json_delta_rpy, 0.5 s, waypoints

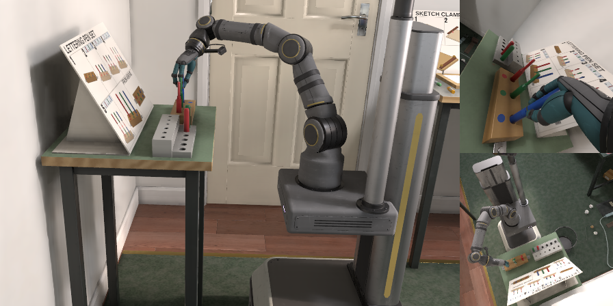R 491 -144 87, 13 20 -97, 54 81 24, 7, tips 11 30 104, 18 50 105, 3 49 105. Base. Camera 371 1404 472, -2 -93 -37, -100 1 4

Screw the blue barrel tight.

{"arm": {"position": {"x": -2.4, "y": 1.2, "z": -9.4}, "rotation": {"roll": 0.0, "pitch": -0.1, "yaw": -51.8}, "grip": 0.00, "thumb": {"thumb_x": 2.6, "thumb_y": 12.6, "thumb_z": -4.1}, "index": {"index_x": -0.9, "index_y": -8.2, "index_z": -2.5}, "middle": {"middle_x": 0.7, "middle_y": -3.6, "middle_z": -1.0}}}
